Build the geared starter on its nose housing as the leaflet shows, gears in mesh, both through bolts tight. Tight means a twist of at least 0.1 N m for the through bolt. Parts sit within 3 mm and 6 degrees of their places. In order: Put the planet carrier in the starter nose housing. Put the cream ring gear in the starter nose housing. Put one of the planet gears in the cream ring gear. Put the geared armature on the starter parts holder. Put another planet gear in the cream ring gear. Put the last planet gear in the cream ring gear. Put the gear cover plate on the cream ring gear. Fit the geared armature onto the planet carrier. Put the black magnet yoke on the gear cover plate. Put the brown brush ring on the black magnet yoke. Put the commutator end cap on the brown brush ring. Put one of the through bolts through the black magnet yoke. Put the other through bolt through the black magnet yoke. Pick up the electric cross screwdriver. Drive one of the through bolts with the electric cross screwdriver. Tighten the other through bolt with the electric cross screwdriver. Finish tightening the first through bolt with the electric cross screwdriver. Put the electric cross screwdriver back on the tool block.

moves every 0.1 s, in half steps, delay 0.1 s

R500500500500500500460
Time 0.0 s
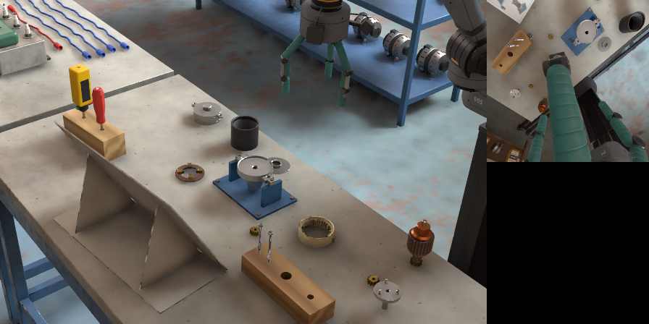C536 R547706596500600500438500578128e604631614

R505510488500500500460
R516528472500500500460
R526546453500500500460
R534558436500500500460
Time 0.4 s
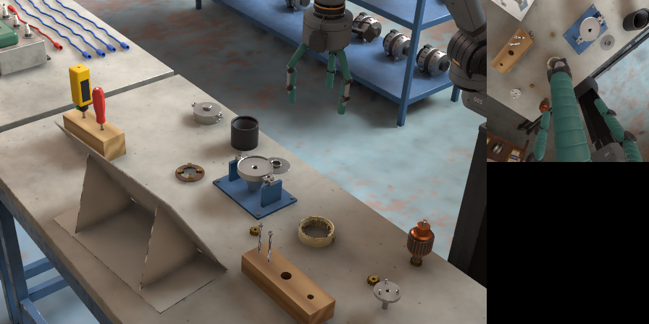C536 R549710592500600500438500579108e605631612

R538566427
R538568427
R540570427
R538568427
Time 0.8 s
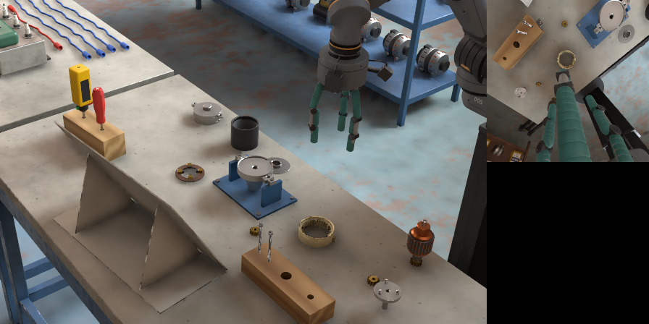C536 R559726574500600500438500579072e608633600

R538568427
R538568427
R538570427
R538568427
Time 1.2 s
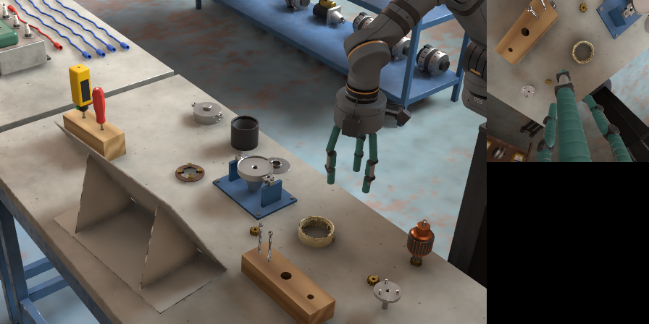C536 R567742558500600500438500579072e608638588

R540568427
R538568427
R538568427
R538568427
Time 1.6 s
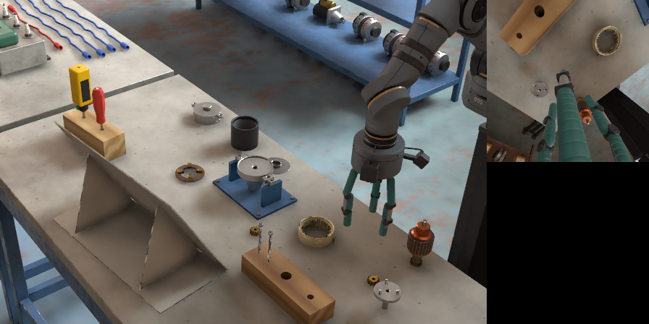C536 R576757542500600500438500579072e609647574

R536568428
R536566429
R529554442
R522538456
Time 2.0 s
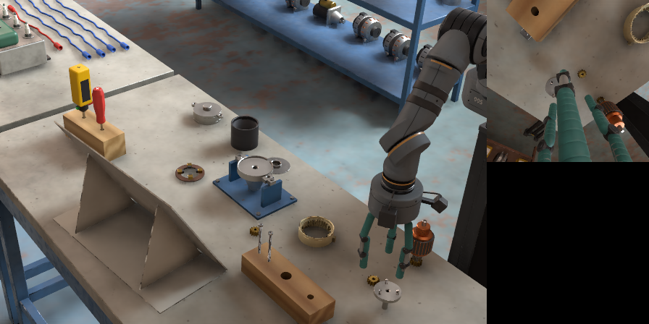C536 R584771527500600501438500579072e612658561

R510522475
R504508491
hold
R500498500500500500500
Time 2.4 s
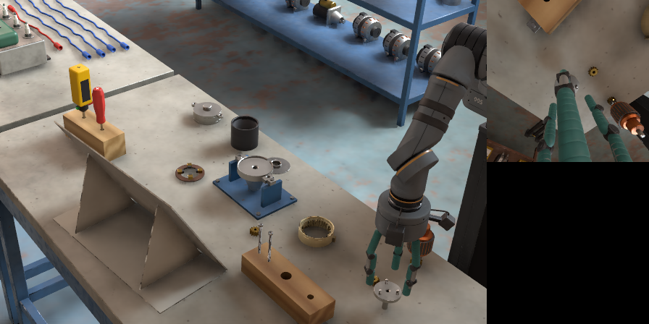C536 R585774524500600500438500579072e612661559

hold
hold
R498502500
R498508500
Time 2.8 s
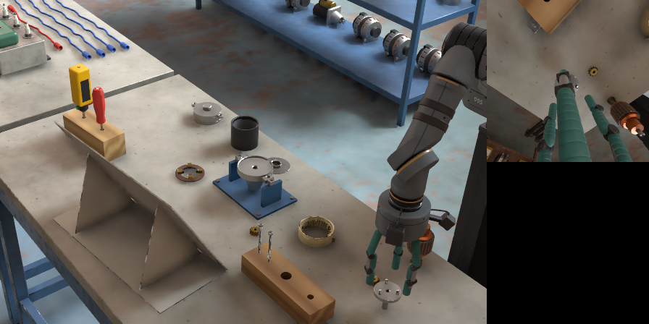C536 R585774524500600500438500579072e612661559

R498516499
R498524499
R500528498
R500526500
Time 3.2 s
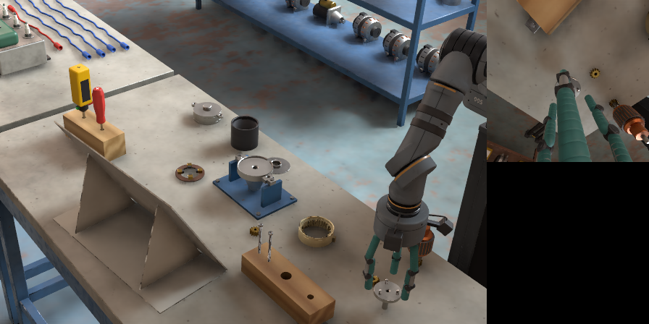C536 R585779524500600500438500579072e611665558

R500520500
R500510500
hold
hold
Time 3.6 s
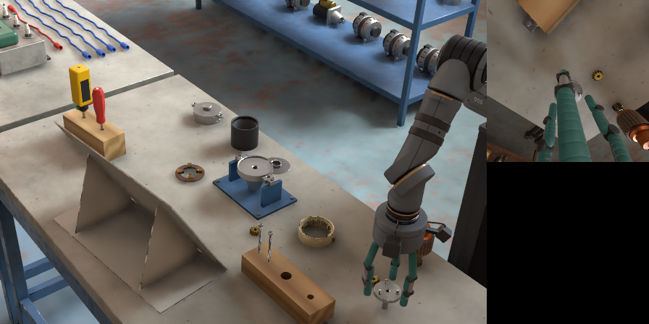C536 R585782524500600500438500579072e611667557

R500500500
R500500500500500500479
hold
hold
hold
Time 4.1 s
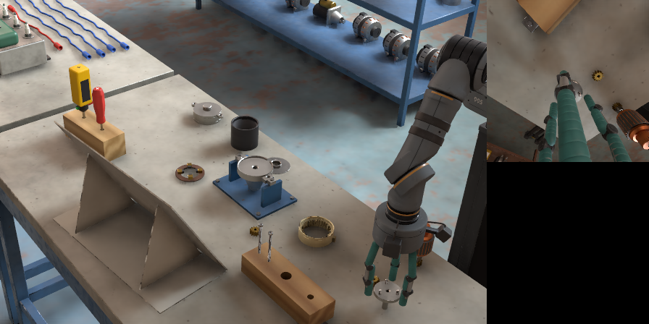C536 R585782524500600500438500579061e611666557

hold
hold
R500498500500500500491
R500488500
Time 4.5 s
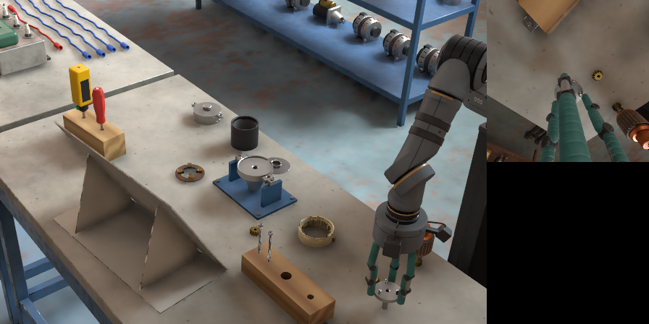C536 R585782524500600500438500579057e611666557

R499478502
R491478513498498500500
R480482529
R463478552500498500500
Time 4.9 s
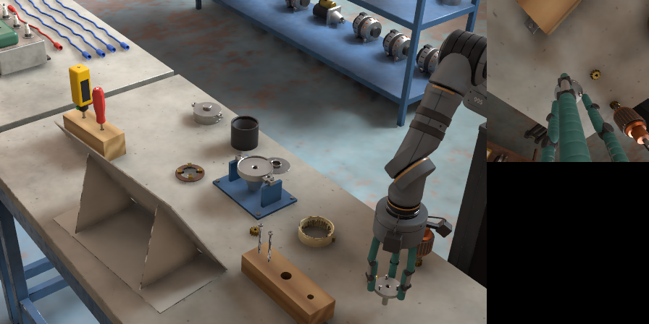C536 R584778525500600500438500578057e611664559

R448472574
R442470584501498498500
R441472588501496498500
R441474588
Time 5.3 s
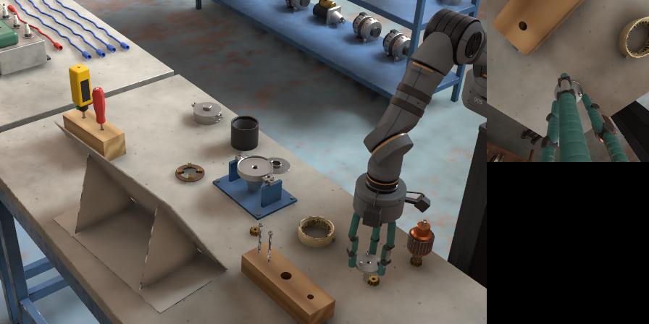C536 R572772542500600500436500577057e602656572

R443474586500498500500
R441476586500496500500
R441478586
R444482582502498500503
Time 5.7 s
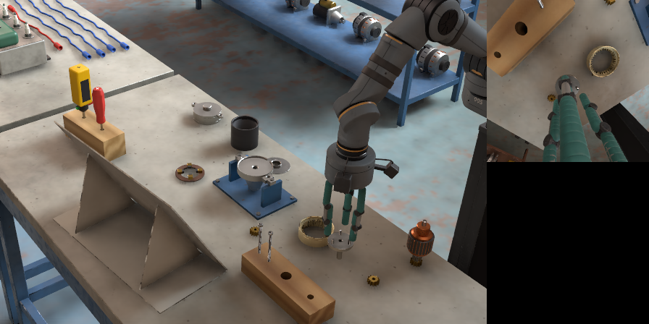C536 R559767561500600499434501575048e594651586

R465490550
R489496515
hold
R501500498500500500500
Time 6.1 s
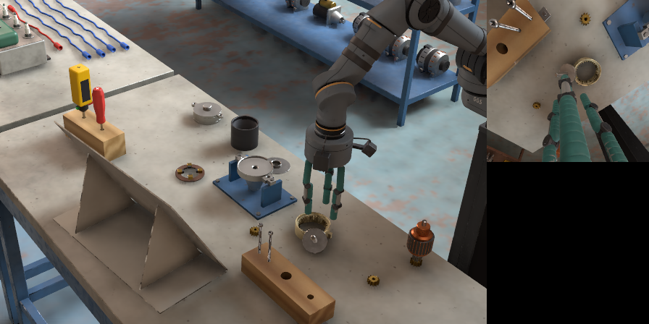C536 R553765570500600500433501575051e591651591

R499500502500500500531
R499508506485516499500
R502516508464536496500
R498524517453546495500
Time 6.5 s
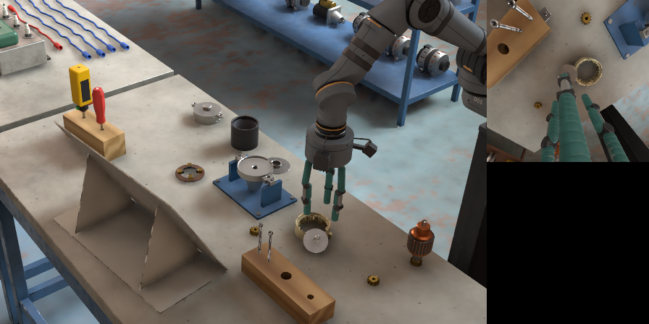C536 R553766570501600492440507580066e589650596

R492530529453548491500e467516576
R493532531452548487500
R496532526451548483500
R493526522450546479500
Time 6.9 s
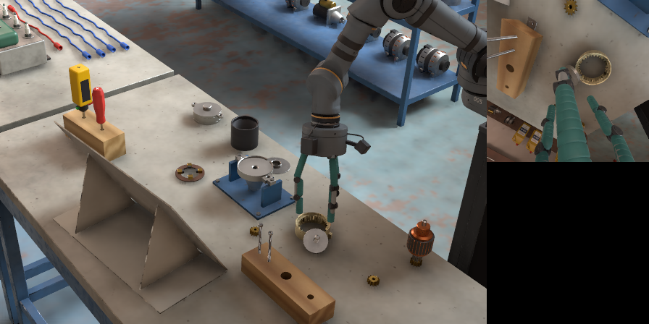C536 R553772575500592461468537587082e583653609

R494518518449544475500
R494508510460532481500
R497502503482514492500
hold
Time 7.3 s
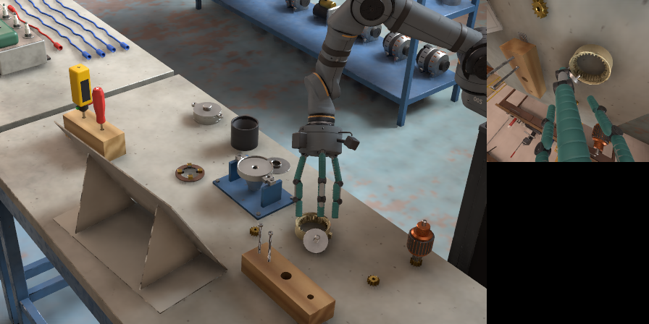C536 R551776579498575433501567575082e575666626

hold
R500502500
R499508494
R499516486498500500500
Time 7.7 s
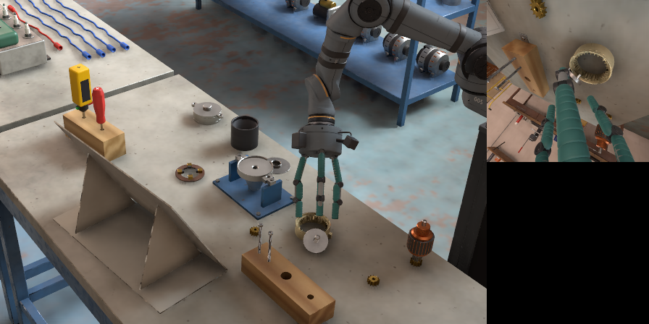C536 R551776578497573432503568573082e574667627

R501526477
R498530474
R499530471500498500500
R497528472
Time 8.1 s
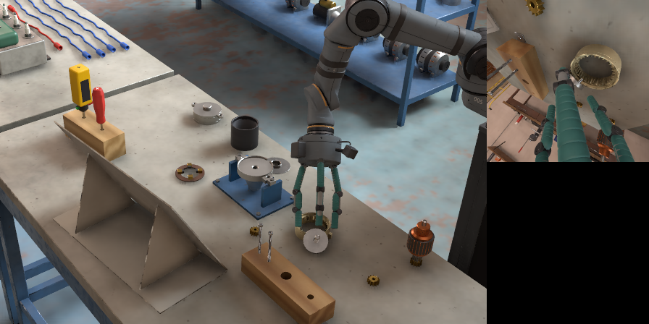C536 R551782573497573431502569573082e573673623

R498524476
R500518484
R500510492
hold
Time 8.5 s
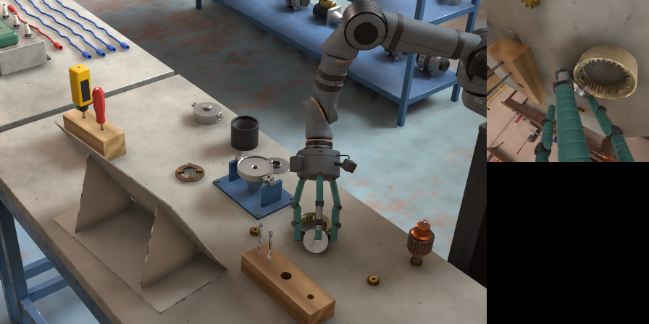C536 R551786569498573431502569573082e572677620

hold
R500500500
hold
R500500500500500500480
hold
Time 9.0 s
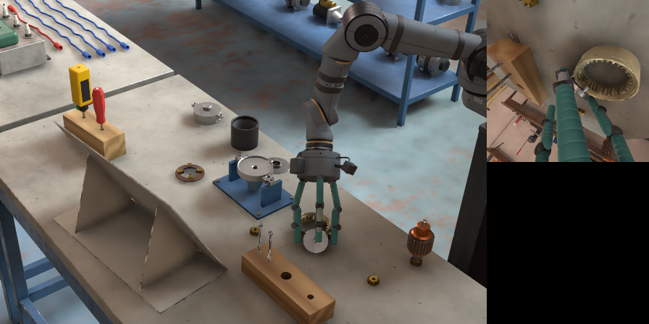C536 R551787569498573431502569573081e572677619

hold
hold
hold
hold
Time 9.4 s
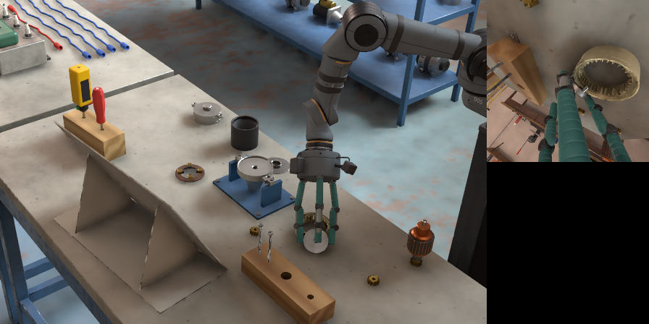C536 R551787569498573431502569573068e572677620

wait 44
R500496498
R501490494
R502486489508498500504
R505488486522494499500
R508488482533490498490
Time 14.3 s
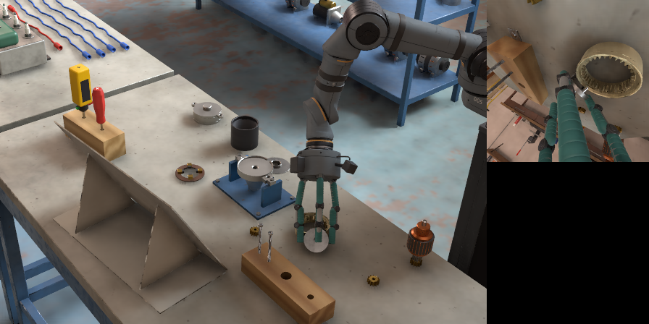C536 R551785567499576435501565576068e574673615

R508488482537490501500
R510490483537490501500
R512490483537488501500
R512494483538488503504
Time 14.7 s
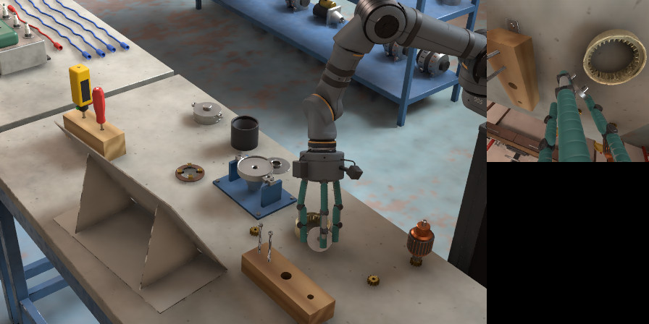C536 R554783563503591458495542590068e579663600

R513498485536490504500
R515502486536490506500
R516506488538490505500
R514510488537490508490
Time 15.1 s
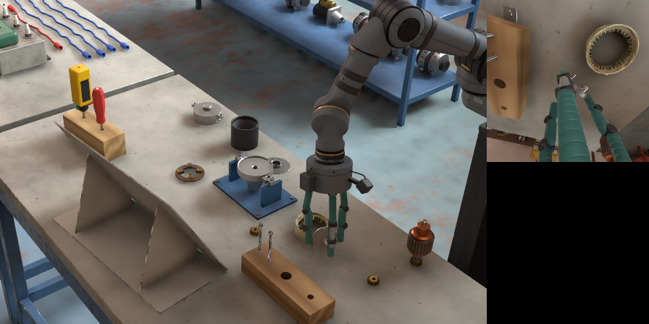C536 R556783560503598480487520597068e584661590

R511514493537490508500
R510516498539488507500
R508516498537488510500
R504514499533490510500
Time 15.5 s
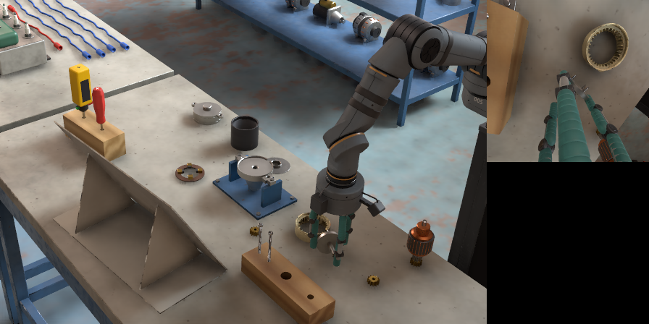C536 R559786558498599511478489597068e592669573

R502512500527494508500
R502508501515496504500
R500504502507498502504
hold
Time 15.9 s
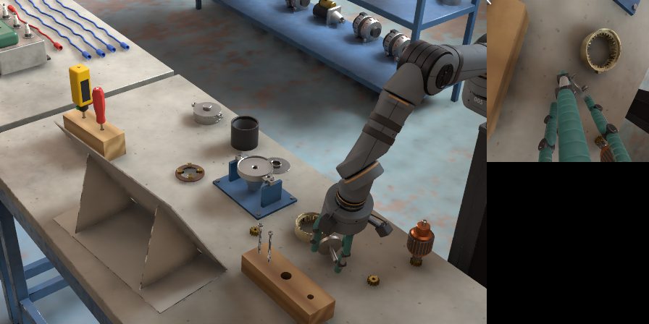C536 R560788558492596527475472593068e595675566

hold
hold
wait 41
R500500500
R500504500
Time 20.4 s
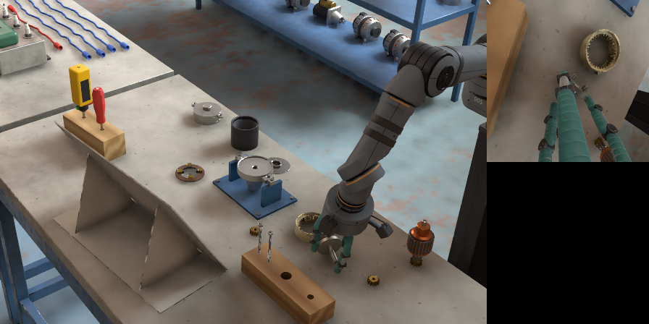C536 R559788558492596527475472593068e595675566

R502508500
R502506500
R500502500
hold
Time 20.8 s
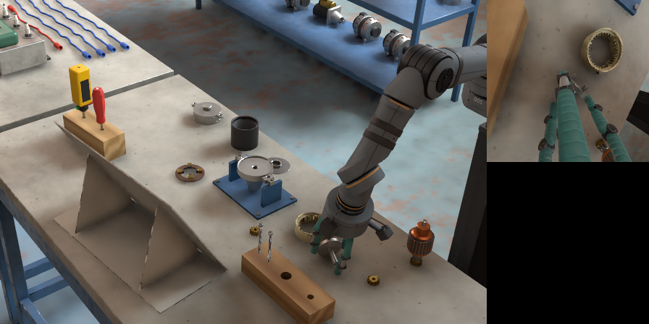C536 R560790558492596527475472593068e595676566

R500500500500500500490
hold
hold
hold
R500500500500500500504
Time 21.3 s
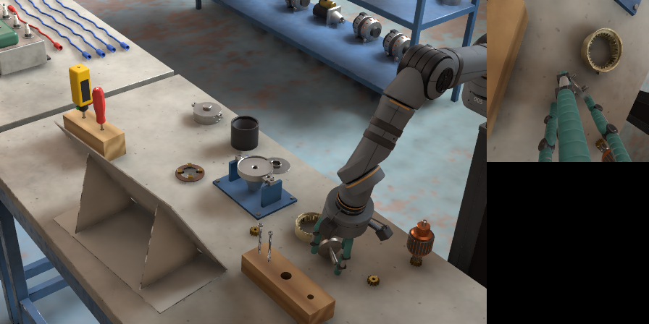C536 R560790558492596527475472593068e595676566

R500500500500500500518
hold
hold
hold
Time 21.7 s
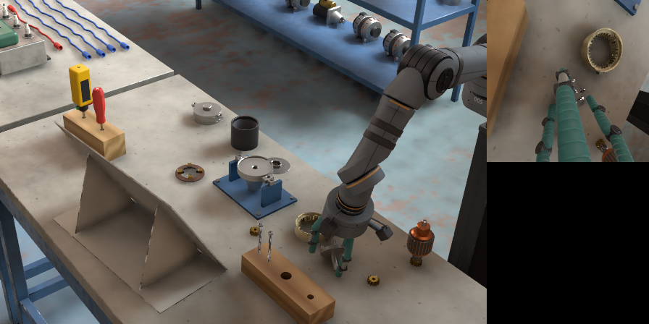C536 R560790558492596527475472593086e595676566

hold
hold
hold
hold
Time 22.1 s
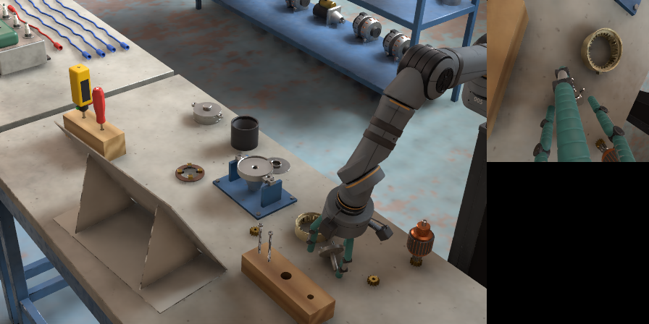C536 R560790558492596527475472593086e595676566

R502496500485500496500
R502492500469500491500
R500490502465500490500
R500490500465500490500
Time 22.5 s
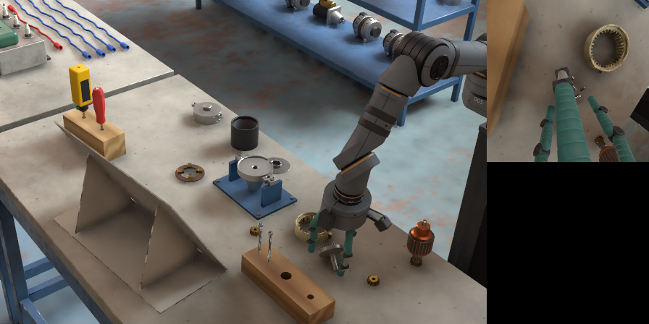C536 R560789558497599511474489596086e592669573

R500492500462500489500
R498492500462500489500
R497490503463500490500
R499490504462502489500
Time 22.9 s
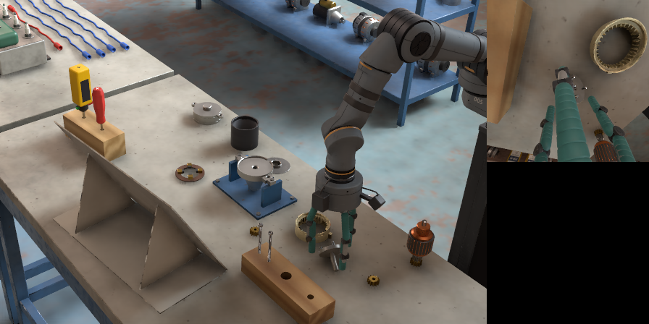C536 R560787558503599487474513596086e586665583

R499492502462502489500
R499492502463500490500
R497494503463500490500
R497494503463500490500
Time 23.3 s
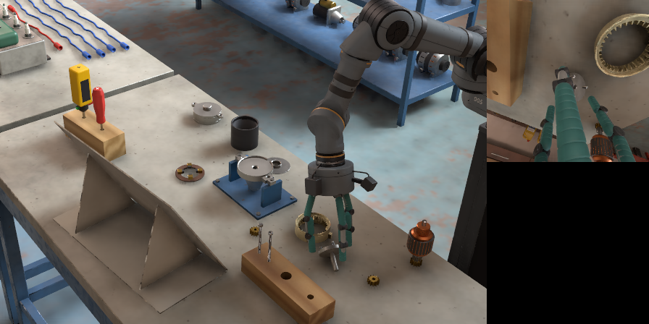C536 R560785559510592462476539589086e579665596

R497494503461500491500
R497494505461500491500
R495494505463502490500
R495494505462502489500
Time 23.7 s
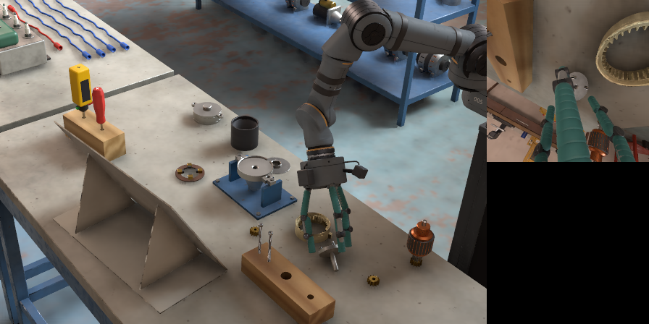C536 R560784560517575436480566573086e570674612

R497496505463500490500
R498498507465500492500
R497498505478500495500
R500498502491500498500
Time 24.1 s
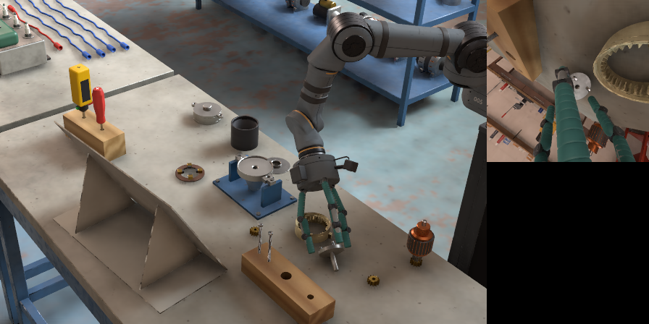C536 R559784561521558422485581556086e565684621

hold
hold
R500504498500500500496
R501506496
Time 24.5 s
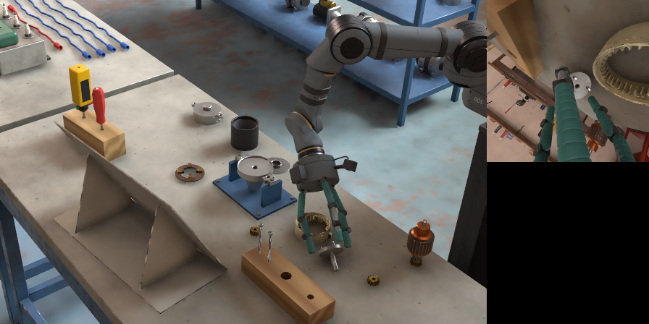C536 R559784561521557421485582555085e565687622

R502506491
R502506491
hold
hold
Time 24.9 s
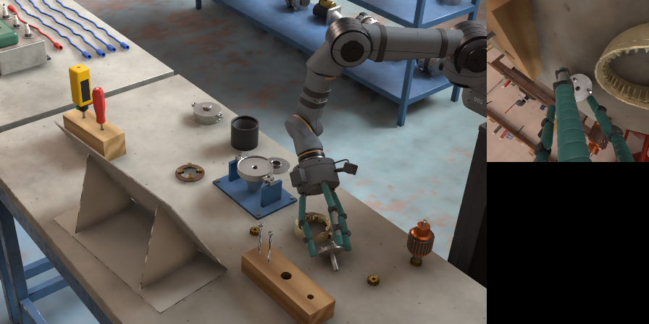C536 R560785559521557421485582555082e565688621

hold
hold
R500500500500500500481
hold
hold
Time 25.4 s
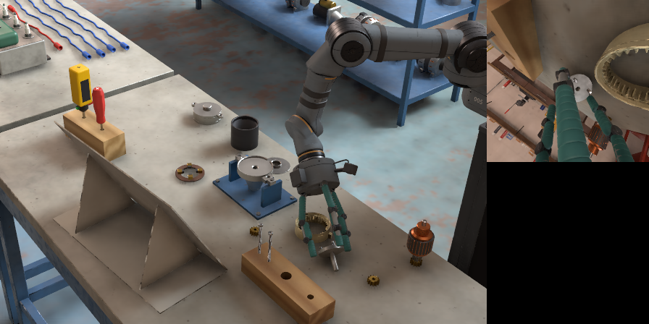C536 R560785560521557421485582555074e565688621

hold
hold
hold
hold
R500500500500500500505
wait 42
R500498500
R500486500
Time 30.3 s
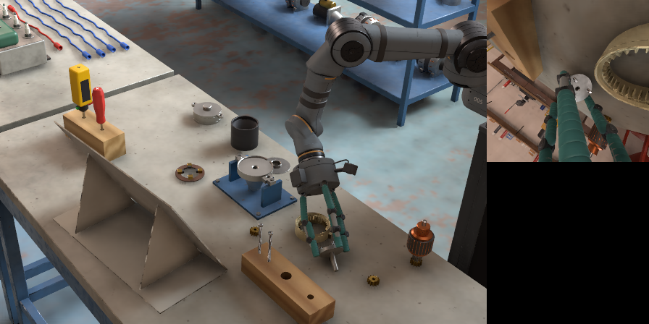C536 R560785560521557421485582555067e565688621

R500474500502500501500
R499476504508496506500
R494480510514492515500
R482470529517488521500
